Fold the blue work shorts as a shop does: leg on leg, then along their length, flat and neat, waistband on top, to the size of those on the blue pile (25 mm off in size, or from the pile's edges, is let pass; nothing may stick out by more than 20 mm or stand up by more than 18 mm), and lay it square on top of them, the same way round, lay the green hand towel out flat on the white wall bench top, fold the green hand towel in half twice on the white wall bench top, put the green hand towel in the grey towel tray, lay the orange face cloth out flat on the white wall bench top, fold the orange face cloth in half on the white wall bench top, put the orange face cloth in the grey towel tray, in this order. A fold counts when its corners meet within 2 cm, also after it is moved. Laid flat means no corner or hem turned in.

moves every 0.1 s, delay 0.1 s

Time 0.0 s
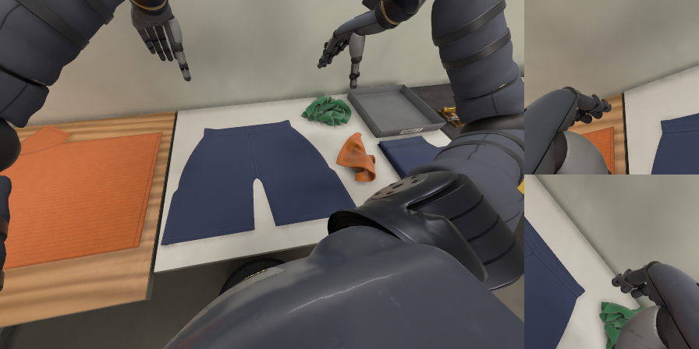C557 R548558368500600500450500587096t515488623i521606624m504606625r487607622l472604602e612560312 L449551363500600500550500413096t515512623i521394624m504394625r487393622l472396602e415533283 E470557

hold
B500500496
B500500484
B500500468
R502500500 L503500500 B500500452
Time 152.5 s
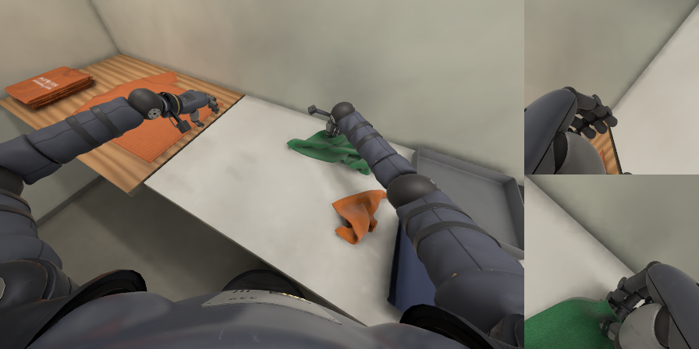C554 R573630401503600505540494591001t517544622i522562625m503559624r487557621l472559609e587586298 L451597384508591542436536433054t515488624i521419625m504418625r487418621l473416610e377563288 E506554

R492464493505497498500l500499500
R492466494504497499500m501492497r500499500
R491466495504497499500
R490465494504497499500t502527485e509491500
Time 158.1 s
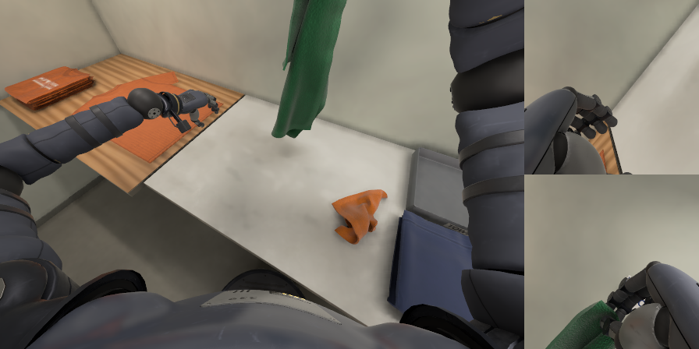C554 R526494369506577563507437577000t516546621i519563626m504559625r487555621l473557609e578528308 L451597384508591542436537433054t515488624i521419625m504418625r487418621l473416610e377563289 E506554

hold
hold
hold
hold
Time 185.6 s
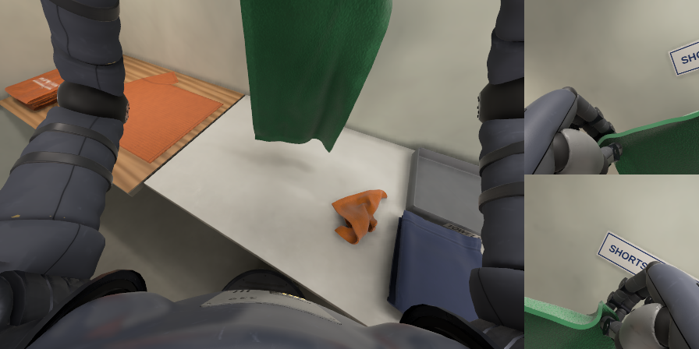C554 R542500359496584554533450580000t516546621i520563625m504559625r487555621l473557609e589531305 L490499364539574555493562421000t515455622i516442625m503446624r488449622l472447609e424545322 E506554

hold
hold
hold
hold
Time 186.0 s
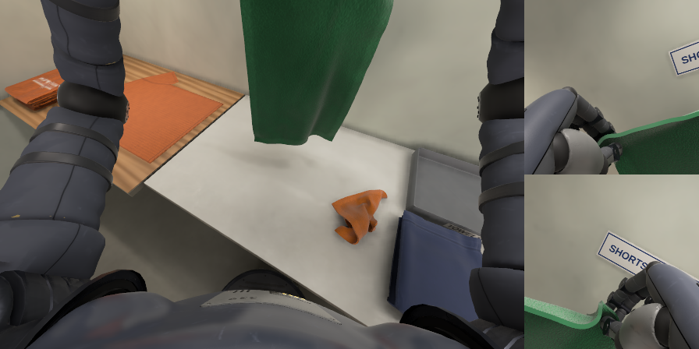C554 R542500359496584554533450580000t516546621i520563625m504559625r487555621l473557609e589531305 L490499364539574555493562421000t515455622i516442625m503446624r488449622l472447609e424545322 E506554

hold
hold
hold
hold
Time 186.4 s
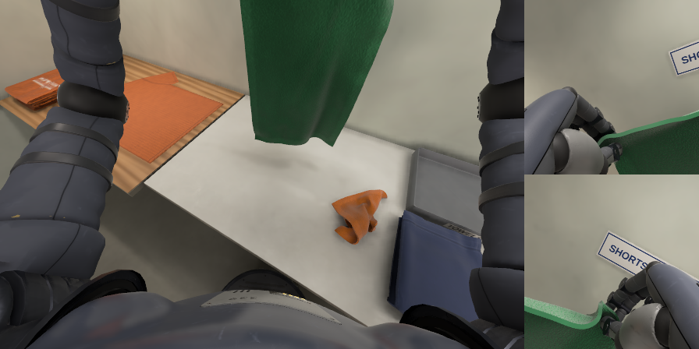C554 R542500359496584554533450580000t516546621i520563625m504559625r487555621l473557609e589531305 L490499364539574555493562421000t515455622i516442625m503446624r488449622l472447609e424545322 E506554

hold
hold
hold
hold
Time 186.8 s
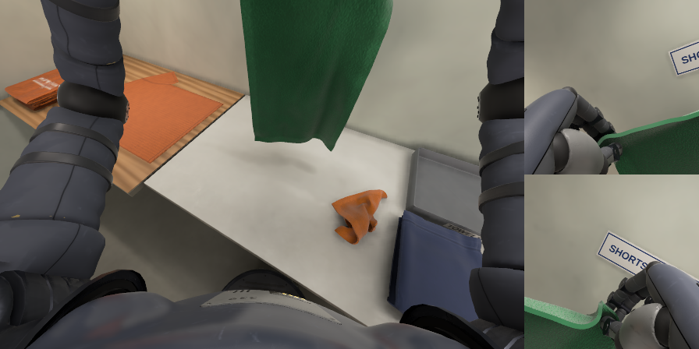C554 R542500359496584554533450580000t516546621i520563625m504559625r487555621l473557609e589531305 L490499364539574555493562421000t515455622i516442625m503446624r488449622l472447609e424545322 E506554

hold
hold
hold
hold
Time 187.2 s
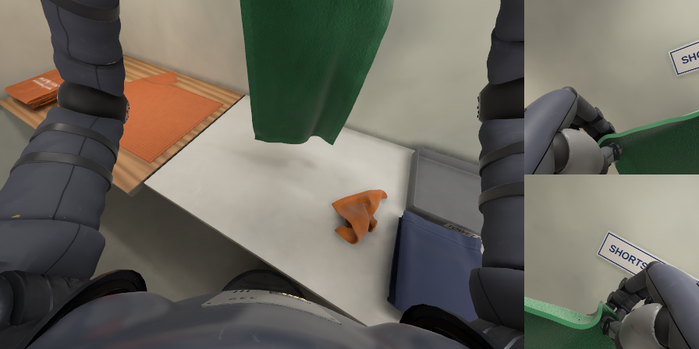C554 R542500359496584554533450580000t516546621i520563625m504559625r487555621l473557609e589531305 L490499364539574555493562421000t515455622i516442625m503446624r488449622l472447609e424545322 E506554

hold
hold
hold
hold
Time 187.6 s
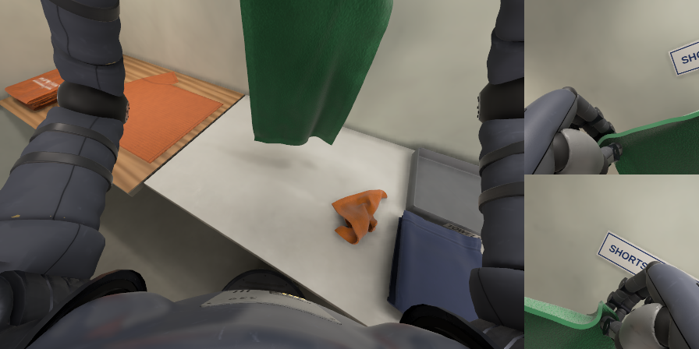C554 R542500359496584554533450580000t516546621i520563625m504559625r487555621l473557609e589531305 L490499364539574555493562421000t515455622i516442625m503446624r488449622l472447609e424545322 E506554

hold
hold
hold
hold
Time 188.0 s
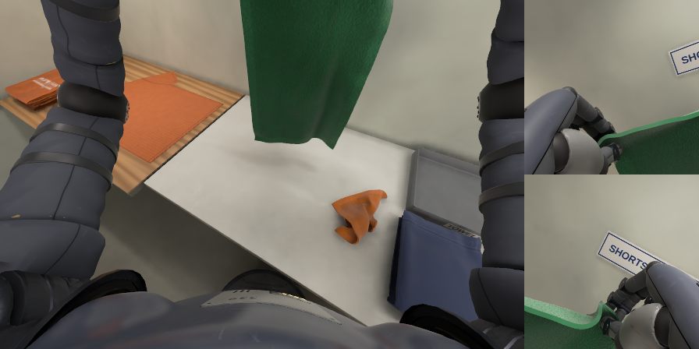C554 R542500359496584554533450580000t516546621i520563625m504559625r487555621l473557609e589531305 L490499364539574555493562421000t515455622i516442625m503446624r488449622l472447609e424545322 E506554

hold
hold
hold
hold
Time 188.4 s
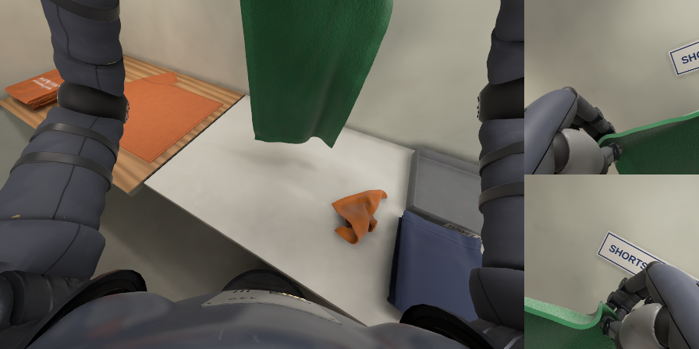C554 R542500359496584554533450580000t516546621i520563625m504559625r487555621l473557609e589531305 L490499364539574555493562421000t515455622i516442625m503446624r488449622l472447609e424545322 E506554

hold
hold
hold
hold
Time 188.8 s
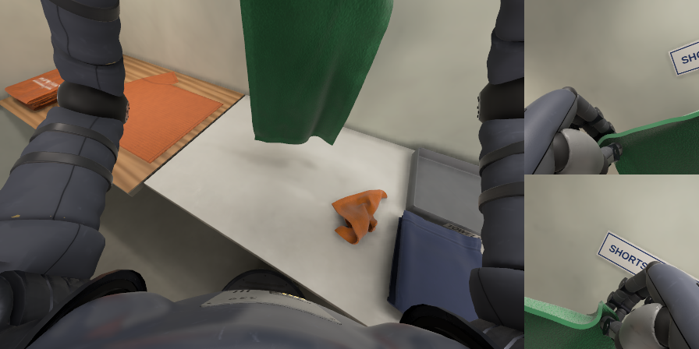C554 R542500359496584554533450580000t516546621i520563625m504559625r487555621l473557609e589531305 L490499364539574555493562421000t515455622i516442625m503446624r488449622l472447609e424545322 E506554

hold
hold
hold
hold
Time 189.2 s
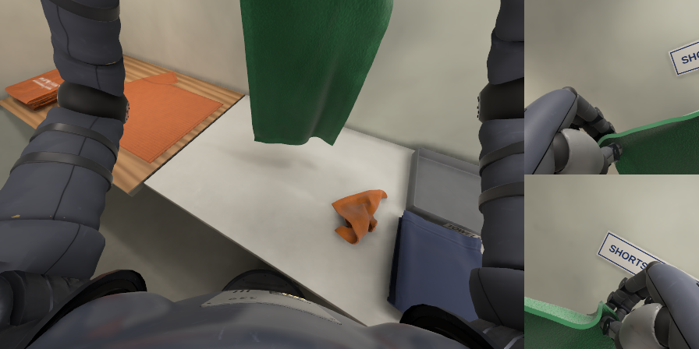C554 R542500359496584554533450580000t516546621i520563625m504559625r487555621l473557609e589531305 L490499364539574555493562421000t515455622i516442625m503446624r488449622l472447609e424545322 E506554

hold
hold
hold
hold
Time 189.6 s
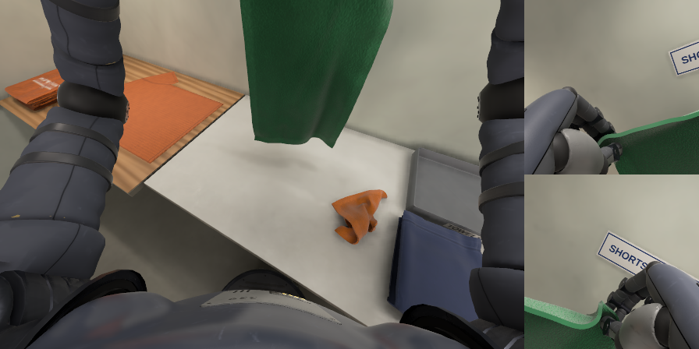C554 R542500359496584554533450580000t516546621i520563625m504559625r487555621l473557609e589531305 L490499364539574555493562421000t515455622i516442625m503446624r488449622l472447609e424545322 E506554

hold
hold
R499500497 L499500498
R494503488498500501500e504492496 L494504489497501500500
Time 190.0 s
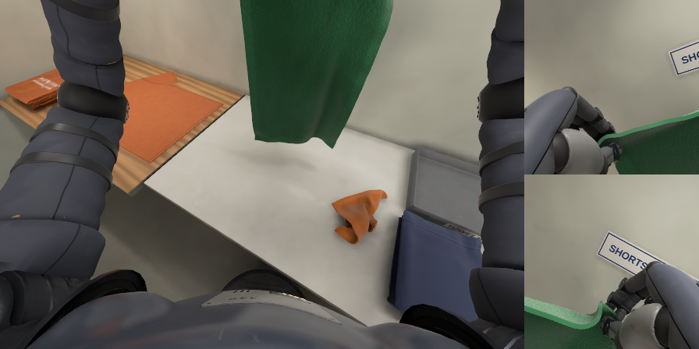C554 R542500359496584554533450580000t516546621i520563625m504559625r487555621l473557609e589531305 L490499364539574555493562421000t515455622i516442625m503446624r488449622l472447609e424545322 E506554

R489506479496500502500e506485493 L488507479494501501500
R487507473494500502500e508481491 L485508474493500501500e488497495
R486508472494500502500e510477487 L485508473493500501500e479492493
R487509473494500502500e512476485 L486510473493500501500e472488490
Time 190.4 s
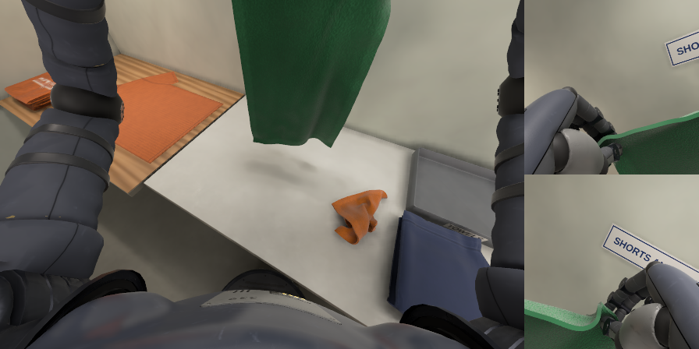C554 R537503350494587549534456583000t516546621i520563625m504559625r487555621l473557609e593524300 L486502355539578549493555417000t515455622i516442625m503446624r488449622l472447609e418544320 E506554

R488510474494500502500e510477485 L487511474493500501500e470486487
R489510474494500502500e508479486 L487511474493500501500e470486485
R489511473494499502500e506482487 L488511474492500500500e471486484
R489511473494499502500e505483487 L489511474493500500500e472486482
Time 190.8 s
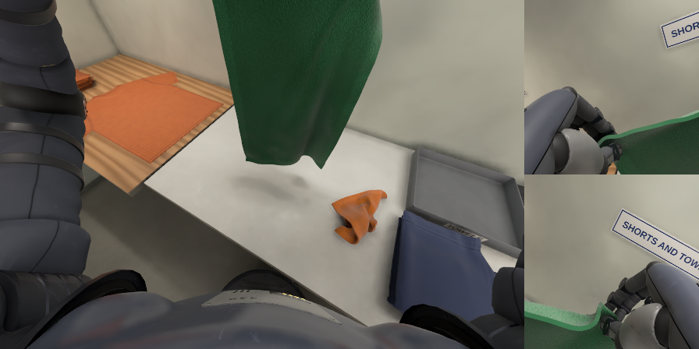C554 R532507338491590542535464586000t516545622i520563625m504559625r487555621l473557609e596515294 L480508343538583541492546412000t515455622i516442625m503446624r488449622l472447609e406538314 E506554

R489511473495500502500e504482486 L489512473494501501500e472487481
R490511473495500502500e504481485 L489512473495501501500e472487479
R491512473495500502500e505481484 L490512473495500501500e473487477
R491513473495500502500e504481482 L491512473495500500500e475487476
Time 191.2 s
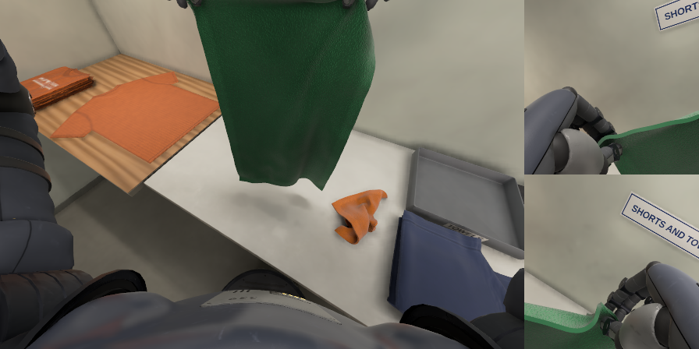C554 R527513326488593535536471589000t516545622i520563625m504559625r487555621l473557609e598507288 L475513332537587533492539408000t515455622i516442625m503446624r488449622l472447609e394533305 E506554

R491513474495500502500e503481482 L491513474494500500500e480492480
R491515476494500503500e503482482 L490515476493500501500e486499486
R492518478493500503500e503484482 L491518479493500501500e485500486
R493523484494500502500e503486483 L493523484494501501500e482503482
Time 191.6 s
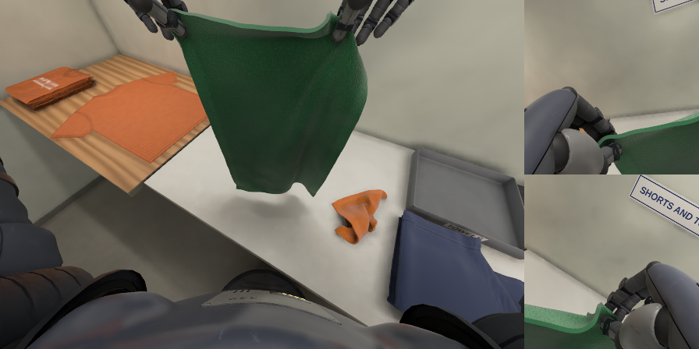C554 R523519315485595528537479590000t516545622i520562625m504559625r487555621l473557609e599499280 L471520320537589526492531405000t515455622i516442625m503446624r488449622l472447609e386531298 E506554

R494524489496500501500e502488486 L494525489e483508484
R496516494e501494492 L496517494498500500500
Re501498497
R501501501 L500500501l500501500
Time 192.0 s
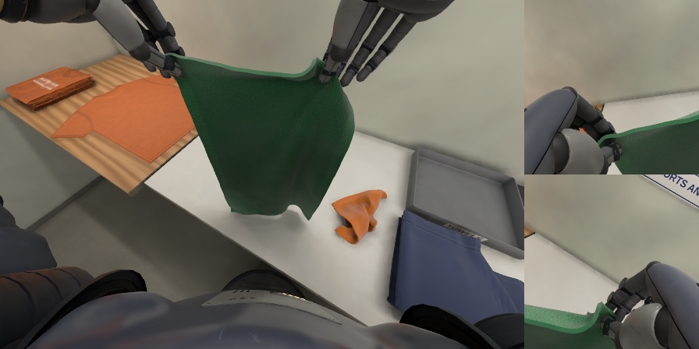C554 R521527311484596524537484591000t516545622i520562625m504559625r487555621l473557609e600496276 L469528316537590522492526404000t515454622i516442625m503446624r488449622l472447609e382533293 E506554

hold
hold
hold
R499499499
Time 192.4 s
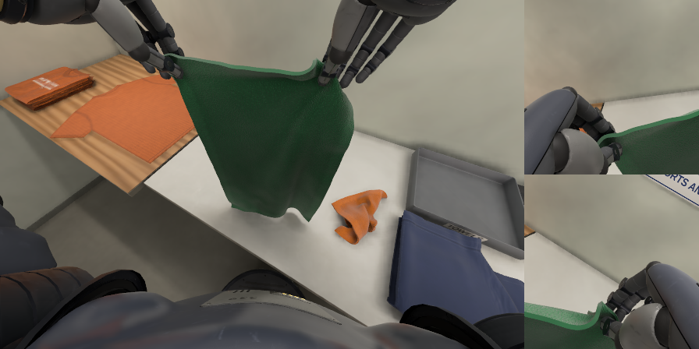C554 R521528311483596523537484591000t516545622i520562625m504559625r487555621l473557609e600496276 L469528316537591521491526404000t515454622i516442625m503446624r488449622l472448609e381533293 E506554

hold
hold
hold
hold
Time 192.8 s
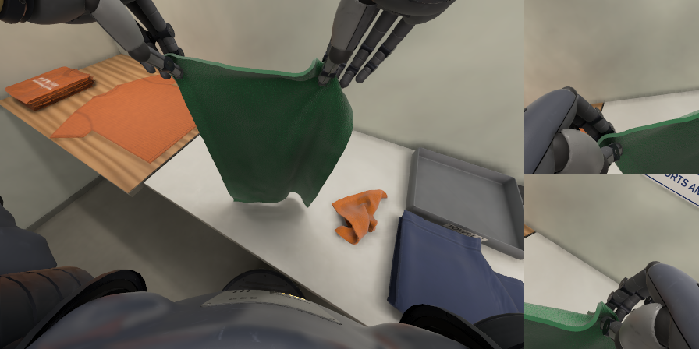C554 R521527311483596523537484591000t516545622i520562625m504559625r487555621l473557609e600496276 L469528316537591521491526404000t515454622i516442625m503446624r488449622l472448609e381533293 E506554

R500505501 L500505501
R500510503 L500511503
R501513507 L501514507
R501513511 L501513511
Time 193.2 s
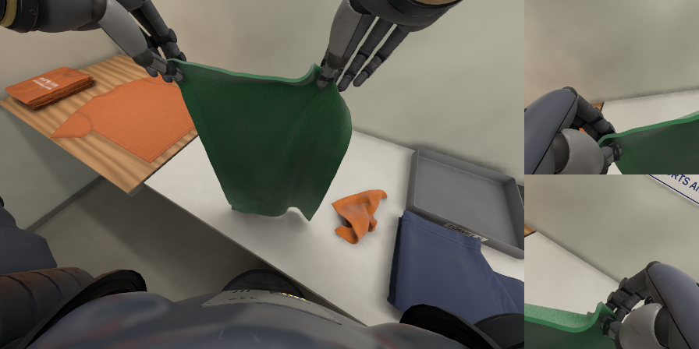C554 R521530312483596523537484591000t516545622i520562625m504559625r487555621l473557609e600497278 L469531317537591521491526404000t515454622i516442625m503446624r488449622l472448609e380536293 E506554

R502515514 L501514514
R502515516 L502515517
R502516519501500500500 L502516519501500500500
R502518522502500499500 L502518522502500500500
